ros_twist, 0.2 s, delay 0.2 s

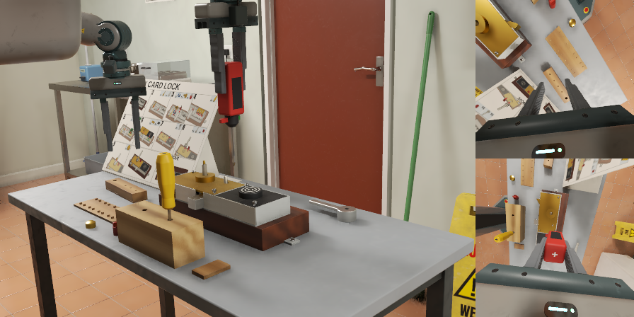R 532 78 291, 1 1 -100, 100 0 1, 42. L 447 387 142, 0 0 -100, -87 50 0, 54. Base. Camera -210 -780 417, 64 73 -24, 74 -67 -5

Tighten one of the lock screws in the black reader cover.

right_twist: {linear: {x: 0.002, y: -0.007, z: -0.022}, angular: {x: 0.00, y: 0.00, z: 0.00}}
right_gripper: {position: 0.030}
left_twist: {linear: {x: 0.002, y: 0.001, z: -0.001}, angular: {x: 0.00, y: 0.00, z: 0.00}}
left_gripper: {position: 0.054}
cmd_vel: {linear: {x: 0.000, y: 0.000}, angular: {z: 0.00}}
